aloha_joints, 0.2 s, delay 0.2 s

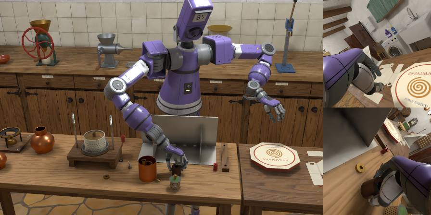R joints 85 62 -117 99 106 -15 -66, 411 -224 859, 26 -6 -97, 22 97 0, 43, tips 15 17 124, 24 75 125, 6 75 125, -10 41 66. L joints 17 88 -44 135 -16 -63 106, 398 359 1011, 46 16 -88, -84 -26 -48, 17, tips 15 -31 124, 21 -63 125, 4 -63 125, -13 -64 122. Torso joints 523. Base. Camera 1866 -821 1959, -85 31 -43, 35 94 -2
[0.288, 1.533, -0.774, 2.350, -0.273, -1.107, 1.856, 0.18, 0.015, -0.031, 0.124, 0.021, -0.063, 0.125, 0.004, -0.063, 0.125, -0.013, -0.064, 0.122, 1.490, 1.080, -2.046, 1.734, 1.851, -0.254, -1.160, 0.44, 0.015, 0.017, 0.124, 0.024, 0.075, 0.125, 0.006, 0.075, 0.125, -0.010, 0.041, 0.066, 0.523, 0.000, 0.000, 0.000]

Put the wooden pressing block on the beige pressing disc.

[0.289, 1.537, -0.774, 2.353, -0.273, -1.108, 1.859, 0.18, 0.015, -0.031, 0.124, 0.021, -0.063, 0.125, 0.004, -0.063, 0.125, -0.013, -0.064, 0.122, 1.608, 1.109, -2.121, 1.798, 1.820, -0.270, -1.091, 0.27, 0.016, 0.040, 0.120, 0.023, 0.063, 0.123, 0.006, 0.063, 0.122, -0.010, 0.041, 0.061, 0.523, 0.000, 0.000, 0.000]
